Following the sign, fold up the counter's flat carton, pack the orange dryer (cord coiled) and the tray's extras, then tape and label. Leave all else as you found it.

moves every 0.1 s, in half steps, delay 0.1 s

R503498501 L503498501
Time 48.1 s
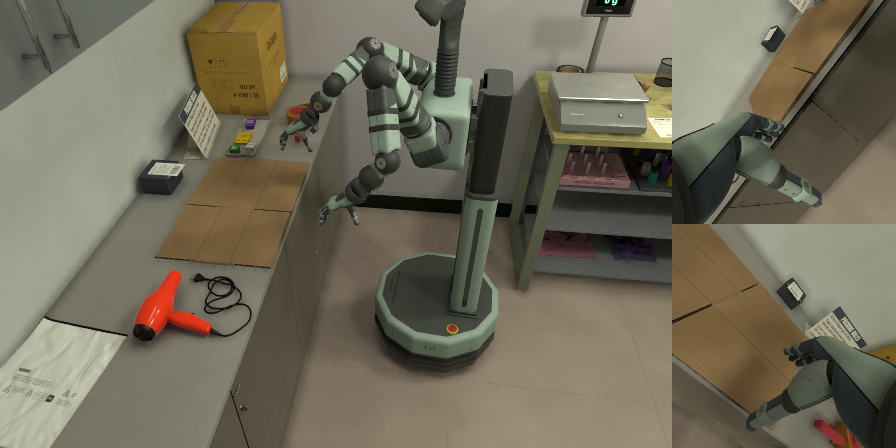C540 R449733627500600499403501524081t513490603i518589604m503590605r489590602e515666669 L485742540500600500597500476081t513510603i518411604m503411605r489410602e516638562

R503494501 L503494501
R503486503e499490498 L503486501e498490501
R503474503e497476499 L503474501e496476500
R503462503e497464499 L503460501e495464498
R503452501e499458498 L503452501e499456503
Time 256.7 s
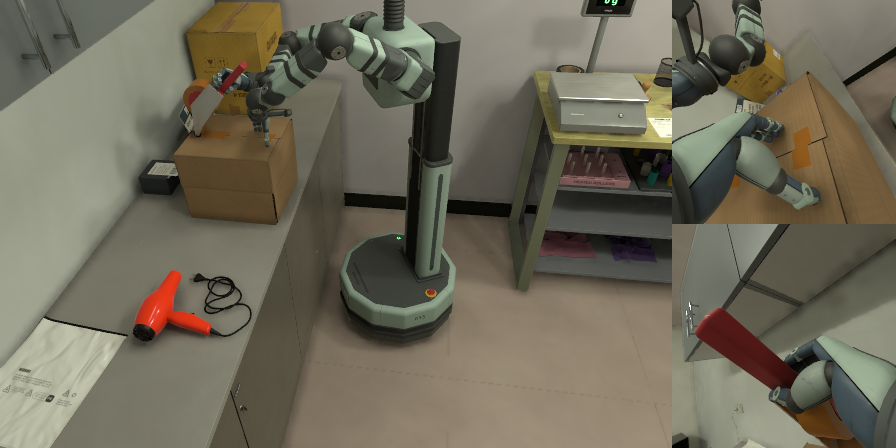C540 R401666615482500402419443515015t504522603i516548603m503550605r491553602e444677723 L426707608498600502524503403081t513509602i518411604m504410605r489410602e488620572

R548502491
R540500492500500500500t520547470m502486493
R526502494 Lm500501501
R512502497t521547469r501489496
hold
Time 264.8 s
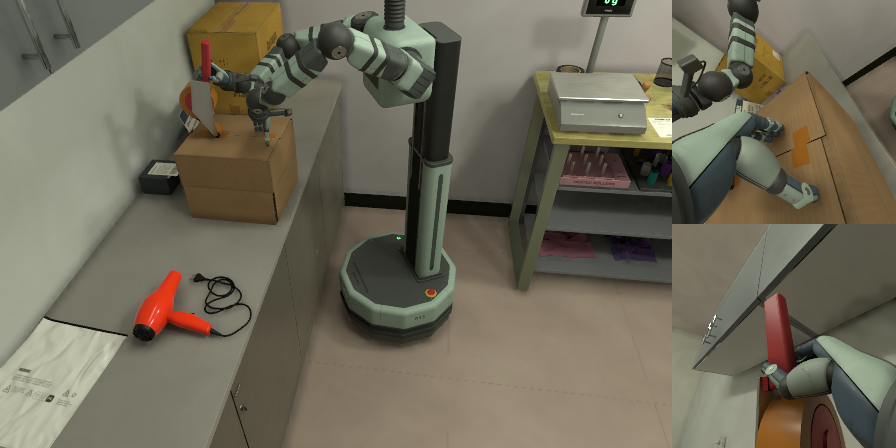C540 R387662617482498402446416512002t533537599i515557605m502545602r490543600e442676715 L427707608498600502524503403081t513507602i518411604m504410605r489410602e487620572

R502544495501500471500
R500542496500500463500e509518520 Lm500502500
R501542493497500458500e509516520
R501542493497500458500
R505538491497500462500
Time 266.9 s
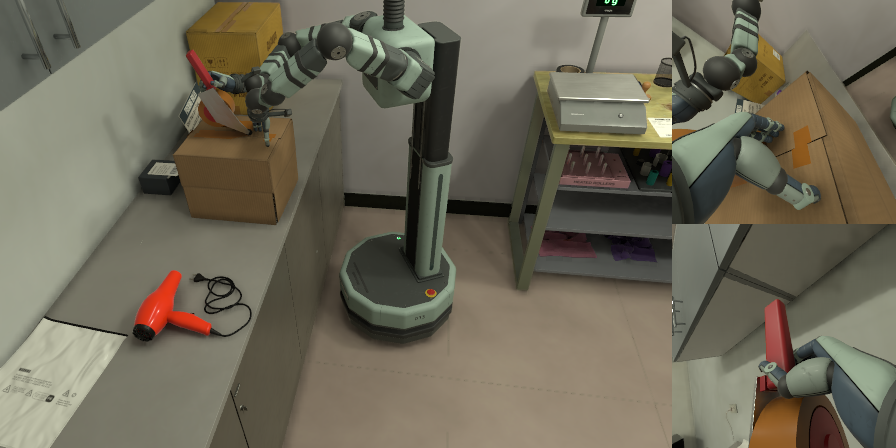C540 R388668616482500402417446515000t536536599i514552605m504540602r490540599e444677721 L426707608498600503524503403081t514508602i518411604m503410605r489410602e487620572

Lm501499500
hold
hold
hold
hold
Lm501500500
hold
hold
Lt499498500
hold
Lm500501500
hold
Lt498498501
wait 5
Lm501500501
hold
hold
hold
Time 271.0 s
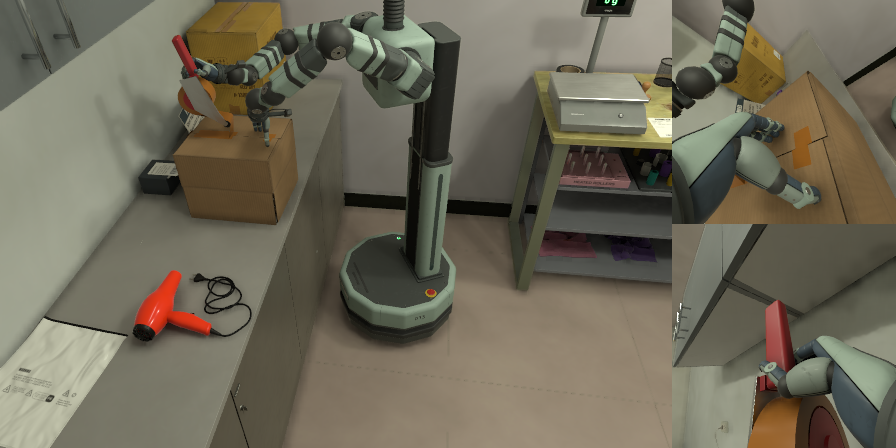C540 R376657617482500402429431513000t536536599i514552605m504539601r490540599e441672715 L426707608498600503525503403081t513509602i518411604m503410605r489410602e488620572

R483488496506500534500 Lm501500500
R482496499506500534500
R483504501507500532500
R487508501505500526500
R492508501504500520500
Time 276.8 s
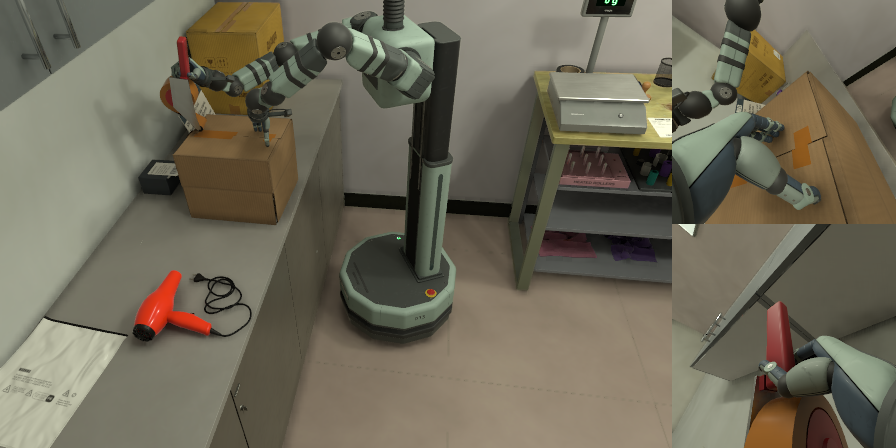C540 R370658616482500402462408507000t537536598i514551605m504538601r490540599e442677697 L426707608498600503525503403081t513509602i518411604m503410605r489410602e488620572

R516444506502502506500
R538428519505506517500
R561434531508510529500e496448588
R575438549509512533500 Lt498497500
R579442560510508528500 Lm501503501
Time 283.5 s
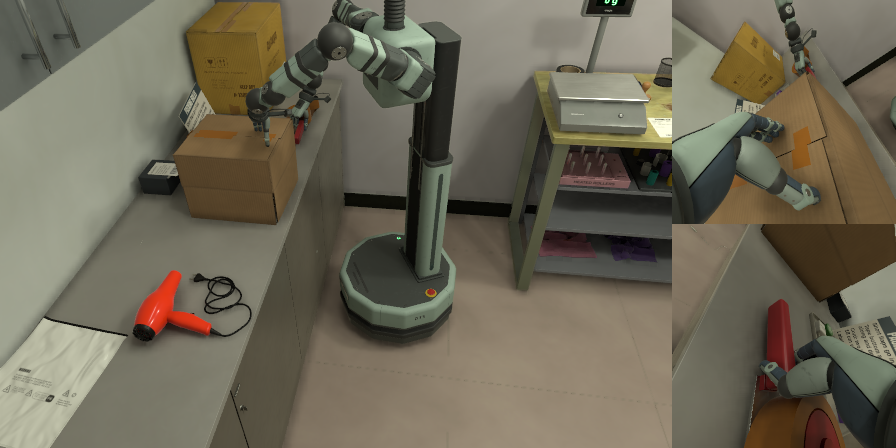C540 R444768729494600506433500426000t536537598i514552605m503539601r490540599e495665775 L426707608498600502524503403081t513509602i518411604m503410605r489410602e487620572

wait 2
Lm500499501
hold
R500500500500500500500t490528483i503481492m501494496
Rt496506498i501495499m500498499
Rt500499500i500501500m500501500
R501500497r500501500
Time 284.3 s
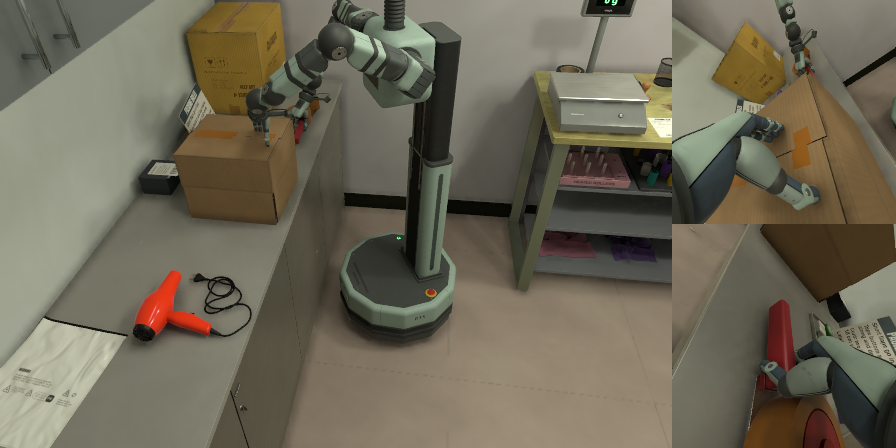C540 R444769729493600505433499426000t537537598i513552605m503539601r490540599e494665775 L426707608498600503524503403081t513509602i518411604m503410606r489410602e487620572

Rt499500500i500501500m500501500r500502500
Rt498500500m500501500
Rt495496502i501504500m500507501r500506501 Lm499499500
Rt487489505i501508500m499514502r500511502
Rt478482506i503512500m499518503r499516503
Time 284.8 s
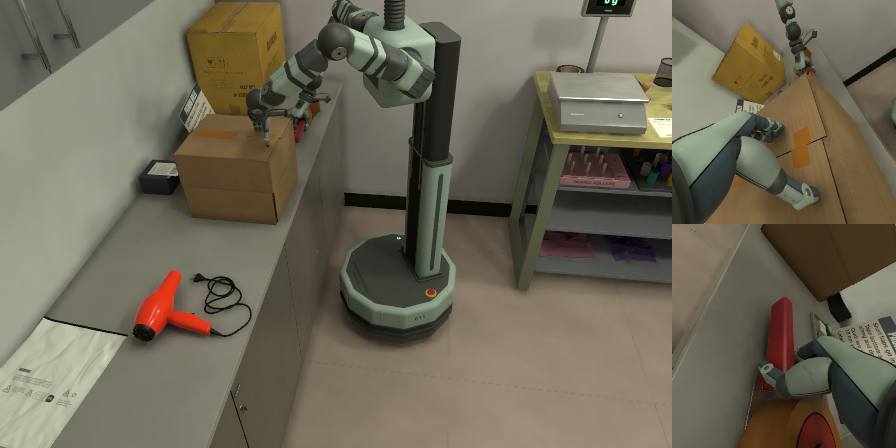C540 R444769729494600506433500426005t536532599i513556605m503543602r490544599e494665775 L426707608498600503524503403081t513509602i518411604m503410606r489410602e487620572

Rt477478504i503515499m500517503r499517502 Lm499499499
Rt479477500i504517498m501515501r500516501
Rt479479497i505518498m501513501r500514501
Rt487484497i505515499m501513500r500513500 Lm500499500
Rt501496500i501504501r500510500
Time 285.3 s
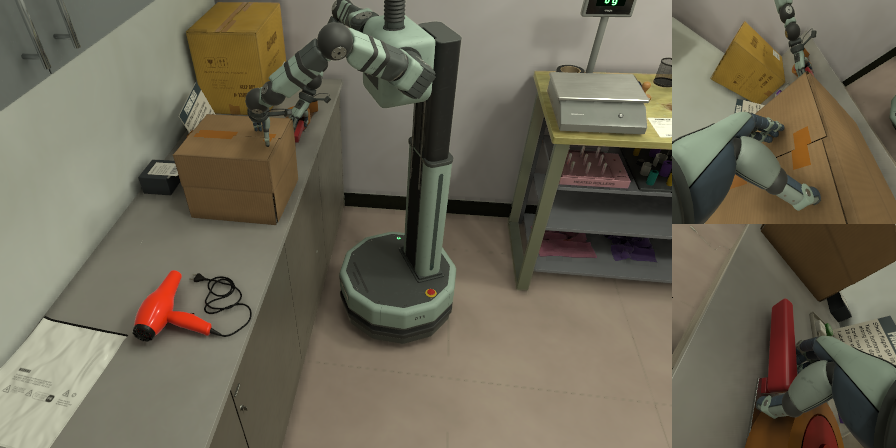C540 R444769729494600506433500426055t509504604i518577604m503566605r490566602e494665775 L426707608498600502524503403081t513509602i518411604m503410605r489410602e487620572

Rt505500501i498496502m500506500
Rt507504501i498493501 Lm500500501
Rt504504501i499494501
hold
Lt500498500
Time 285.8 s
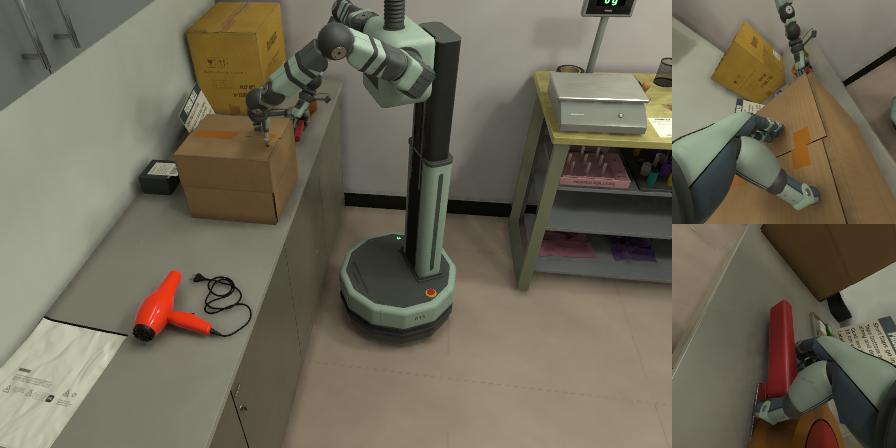C540 R444769729494600506433500426063t511501604i518578605m503576605r489576602e494665775 L426707608498600502524503403081t513509602i518411604m503410605r489410602e487620572

Rt501501500 Lm501500500
Lm501501500
hold
Lt500497501
hold
hold
hold
hold
hold
hold
Lm500502501
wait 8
Lm500503500
hold
hold
hold
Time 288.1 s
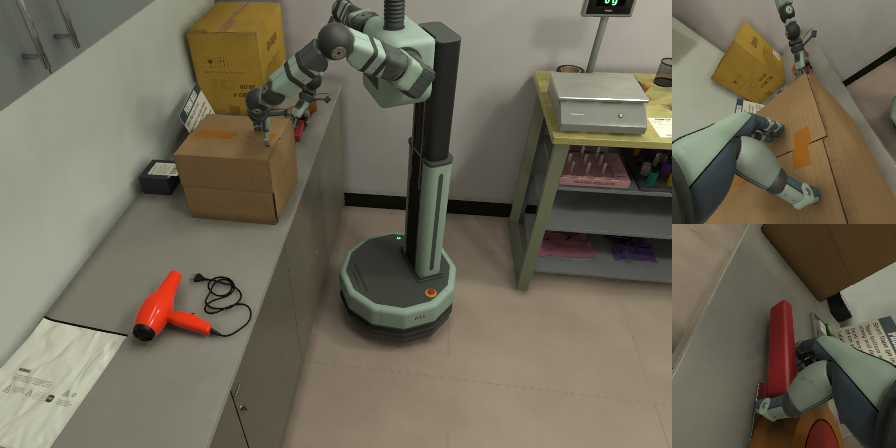C540 R444769729494600506433500426060t512503604i518576606m503576605r489576602e494665775 L426707608498600502524503403081t513509602i518411604m503410605r489410602e487620572

hold
hold
Lm500503501
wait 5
R501498497500508500500t500502500m500498500r500498500
R501498497499516498500t500505500i500496500m500495500r500495500 Lm500503501
R501498497497524497500
R500498496495528498500
R500498496495532498500t500505500
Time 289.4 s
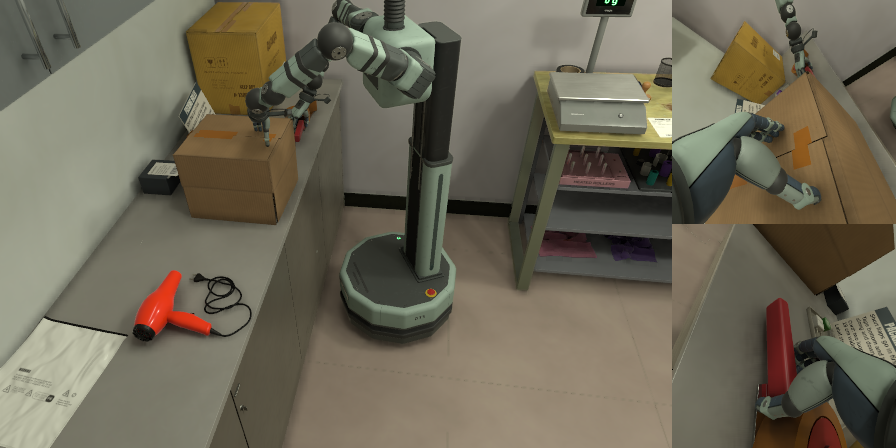C540 R444769729495600505426500433053t513507604i518573606m503572605r490572602e494665775 L426707608498600502524503403081t513509602i518411604m503410605r489410602e487620572

R500498496497534499500t501518498i500492499m500495499
R500498496497534499500t500499500i500498500m500499500
R500498496497532497500t500496500m500501500
R500498494495532498500t499490500
R500498496497532499500t500496500
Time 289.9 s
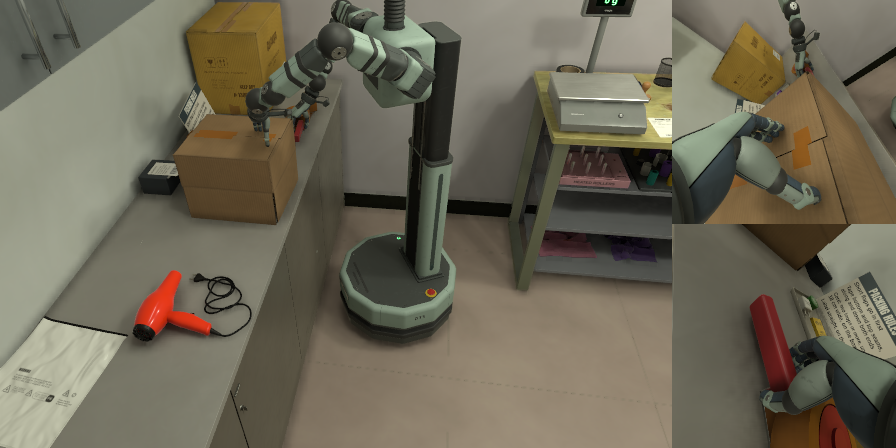C540 R444768728499600503409500458045t513512604i518569605m503569605r490571602e493666775 L426707608498600503524503403081t513509602i518411604m503410605r489410602e487620572

R503498497497528499500
R501498497497520499500 Lm501503501
R501500497499512498500
R499498498500504500500
hold
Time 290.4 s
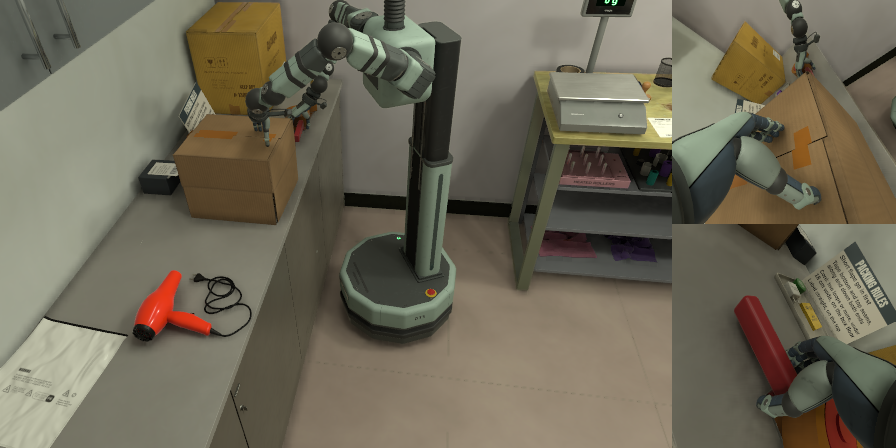C540 R444768727500600500402500478050t513508604i518570606m503571605r490571602e491666774 L426707608498600503524503403081t513509602i518411604m503410605r489410602e487620572

hold
Lt499497500m500503501
Rt500501500
Rt500505500i500497500m500496500r500496500
Rt500506500i500496500m500495500r500495500
R502500499i500496500m500495500r500495500
Rt500505500i500495500m500495500r500495500
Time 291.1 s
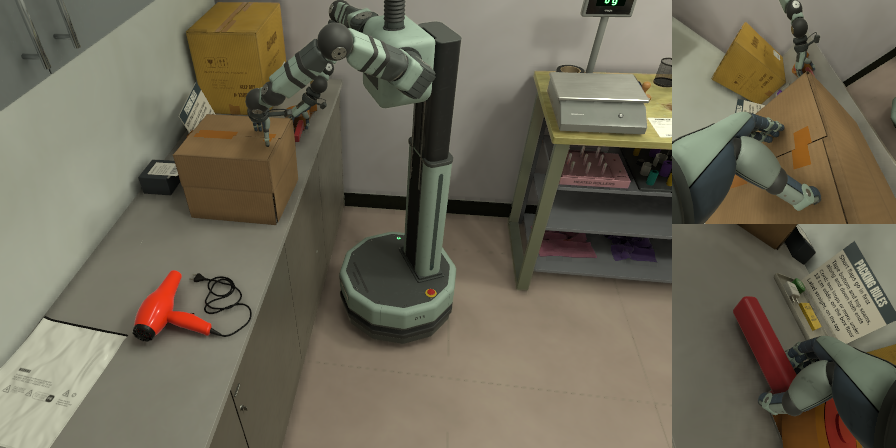C540 R444768727500600500402500478042t513512604i518567606m503567605r490568602e491666774 L426707608498600503524503403081t513509602i518411604m503410605r489410602e487620572

Ri500495500m500495500r500495500
Rt500504500i500494500m500495500r500495500
Rt500503500i500494500m500495500r500495500
Rt500504500i500494500m500495500r500495500
Ri500494500m500495500r500495500 Lm500504500
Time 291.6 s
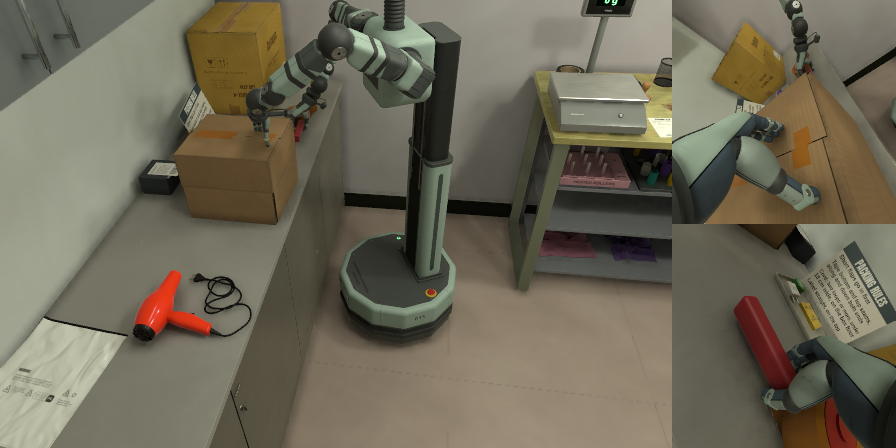C540 R444768727500600500402500478030t513517604i518559606m503560605r490560602e491666774 L426707608498600503524503403081t513509602i518411604m503410605r489410602e487620572

Rt500504500i500494500m500495500r500495500
Rt500504500i500493500m500495500r500495500
Rt500499500i500499499m500495500r500495500
Rm500495500r500495500
Rm500495500r500495500
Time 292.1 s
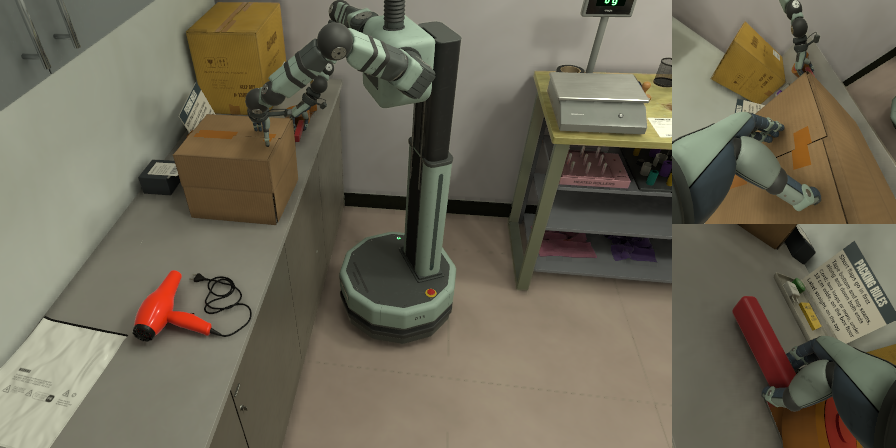C540 R444768727500600500402500478022t513519605i518555606m503552605r490553602e491666774 L426707608498600503524503403081t513509602i518411604m503411605r489410602e487620572

Rm500495500r500495500
Rm500495500r500495500
Rt501514497i499494498m500497498r500498500 Lm500503501
Rt503534487i499483494m501492495 Lt499496501
Rt506548473i499475488m501487492
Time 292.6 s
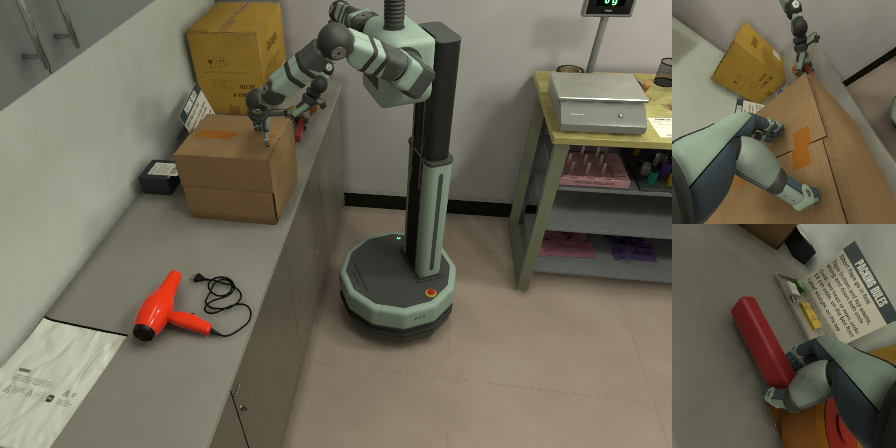C540 R444768727500600500402500478019t513520604i517553604m503549606r490547602e491666774 L426707608498600503524503403081t513509602i518411604m503410605r489410602e487620572

Rt506547470i499473486m501484490
Ri499471485m500482490r500499500 Lm501503501
Ri499470485m501481490r500498500
hold
hold
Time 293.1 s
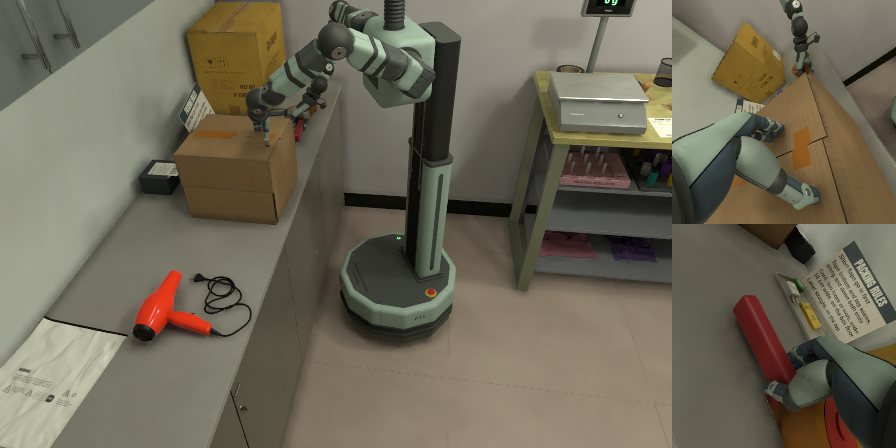C540 R444768727500600500402500478015t515524604i517554605m503549605r489546603e491666774 L426707608498600503524503403081t513509602i518411604m503410605r489410602e487620572

Ri499470484r501492496
Lt499497500
hold
hold
hold
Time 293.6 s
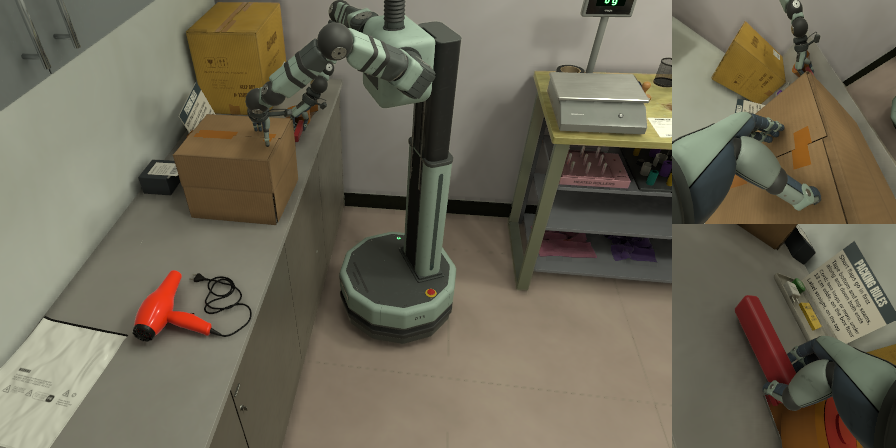C540 R444768727500600500402500478015t515523604i517553605m502548605r489544602e491666774 L426707608498600503524503403081t513509602i518411604m504410605r489410602e487620572

hold
hold
Rt503546470r501495498 Lm500503501
hold
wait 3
Rt502546470m503482489r501496498
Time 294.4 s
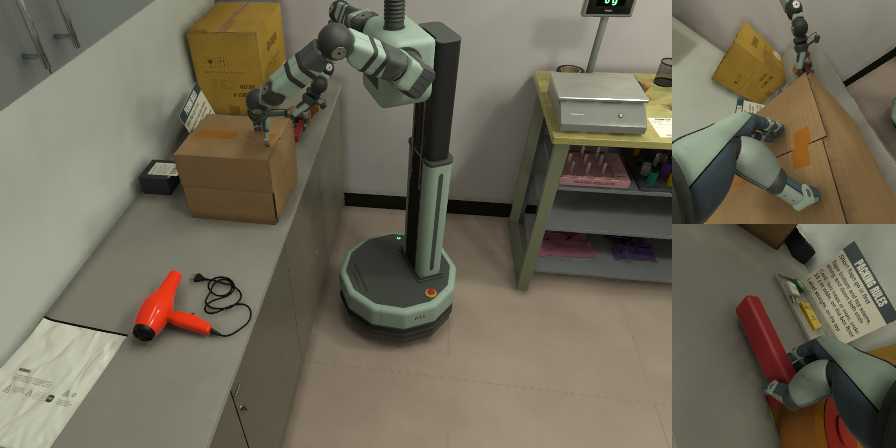C540 R444768727500600500402500478015t515523604i517553605m502548605r490544602e491666774 L426707608498600503524503403081t513509602i518411604m503410605r489410602e487620572

hold
R501498497
R500486496495500504500 Lt500497501
R500470494487502510500
R499452492476502515500
R499440487471502519500 Lt499496501
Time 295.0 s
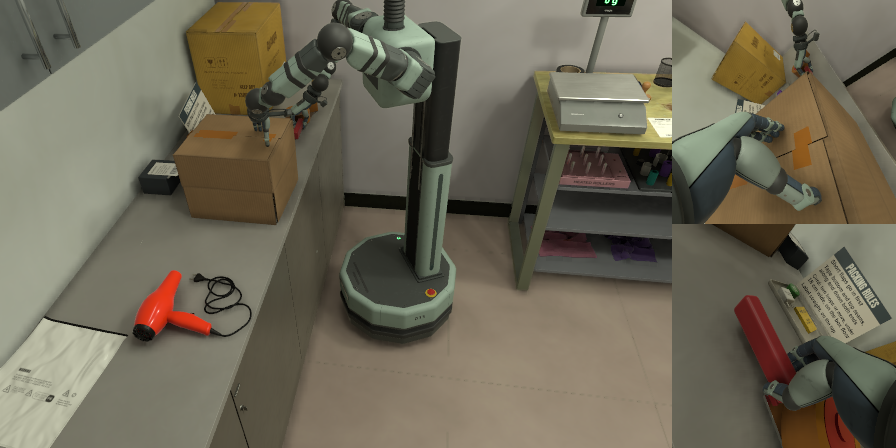C540 R444765726496600493402494479015t515523604i517553605m503549606r490545602e494666775 L426707608498600503524503403081t513509602i518411604m504411605r489410602e487620572

R500432485468504522500
R503434481468504522500t502545471r500494497
R505438481468504522500
R507442482468504522500 Lt499497500m501502501
R511446485468504522500e522496500
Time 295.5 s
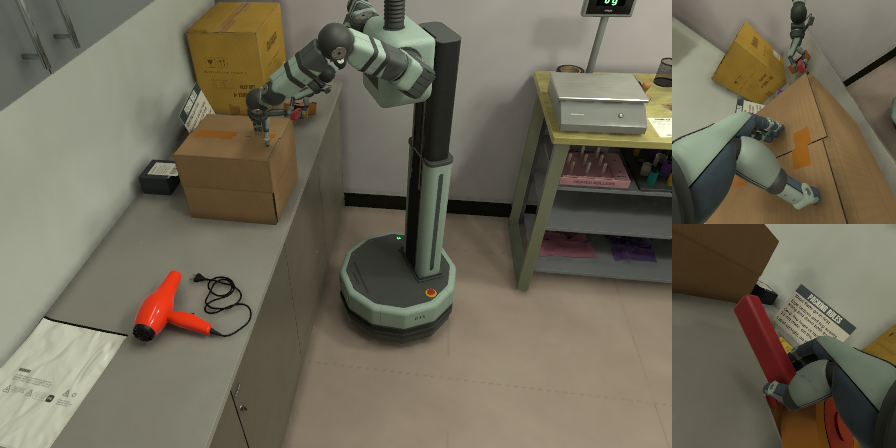C540 R443748722478591466405472487015t514523604i517553605m503549606r489545602e510663778 L426707608498600503524503403081t513509602i518411604m503411605r489410602e487620572

R512448488468504522500t502545471r501495498e519498499
R516452496468504522500
R519454503469506524500
R523460514468506522500
R523462523468504522500r501496498 Lm500502500
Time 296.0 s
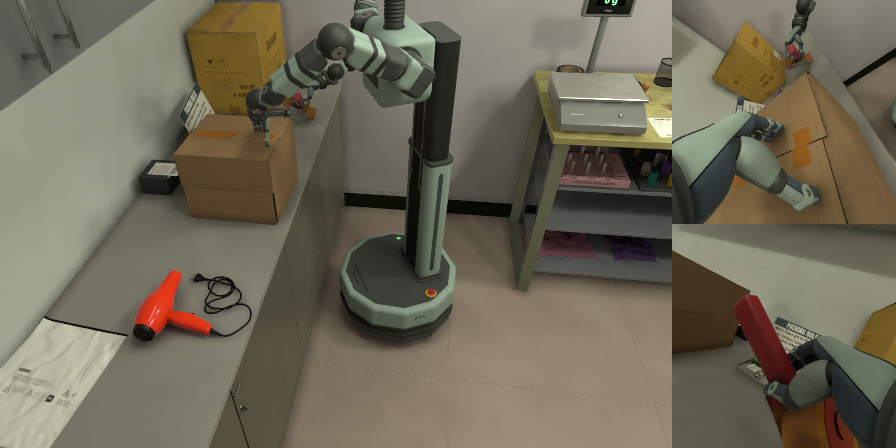C540 R447735720459571443412452503015t513523604i517553605m503549606r489545602e516663778 L426707608498600503524503403081t513509602i518411604m504410606r489410602e487620572

R525466533468504522500
R528470540468504522500
R532474545468504522500
R534478549468504522500t502545471r501494497
R534484551468504522500
